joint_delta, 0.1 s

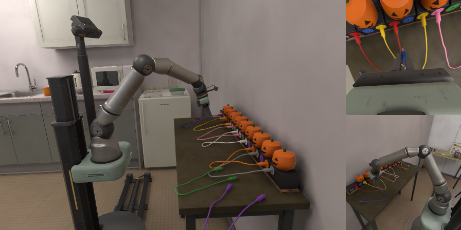R joints 9 34 44 89 -43 56 58, 624 190 76, 33 -5 -94, -15 -99 0, 10. Torso joints 363. Base. Camera 402 -1018 418, 0 97 -26, 100 -1 -5

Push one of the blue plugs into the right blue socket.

R548547527457487493385490 B500500500
